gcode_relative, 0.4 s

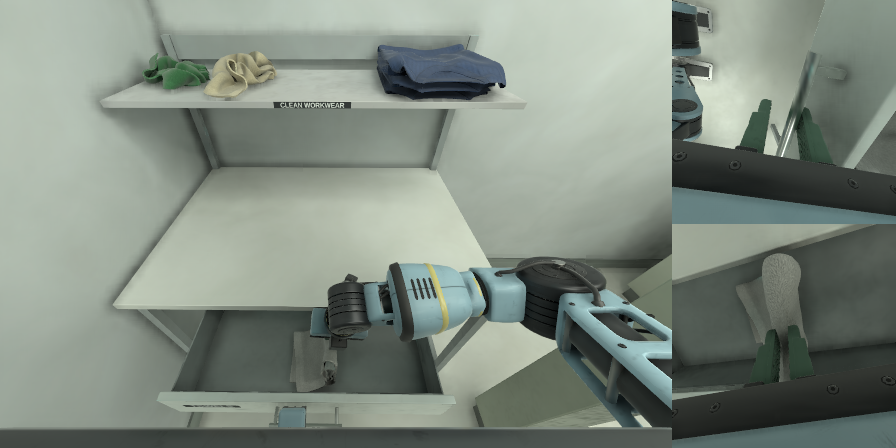R 377 9 830, 19 15 -97, 0 -99 -15, 11. L 215 83 718, 32 0 -95, 95 1 32, 29. Base. Head 0 43. Camera 138 0 1414, 73 0 -68, 0 -100 0

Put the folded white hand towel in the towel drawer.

T1 G91 G1 X-0.5 Y-28.9 Z-21.6 A1.7 B0.0 C0.1 S6.4
T2 G91 G1 X0.0 Y0.0 Z0.0 A0.0 B0.0 C0.0 S28.0
